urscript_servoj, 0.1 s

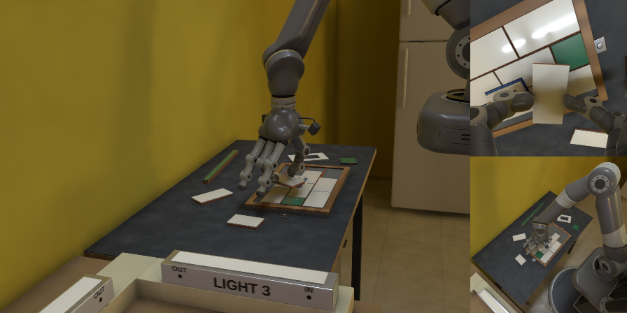R joints 15 34 32 126 -46 33 -32, 473 101 57, 1 0 -100, 35 94 1, 39, tips 0 -32 158, 30 111 167, 0 31 160, -30 111 167. Torso joints 821. Base. Camera 50 1175 462, 44 -85 -29, -89 -45 -5
servoj([0.2640, 0.5865, 0.5638, 2.2055, -0.8028, 0.5842, -0.5570])
rq_move(189)
set_thumb([0.000, -0.032, 0.158])
set_index([0.030, 0.111, 0.167])
set_middle([0.000, 0.031, 0.160])
set_ring([-0.030, 0.111, 0.167])
set_torso([0.821])
set_base([0.000, 0.000, 0.0000])

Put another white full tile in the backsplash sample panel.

servoj([0.3103, 0.5641, 0.4816, 2.2049, -0.7229, 0.5640, -0.3927])
rq_move(214)
set_thumb([0.000, -0.031, 0.157])
set_middle([0.000, 0.027, 0.159])
set_base([0.000, 0.000, -0.0001])
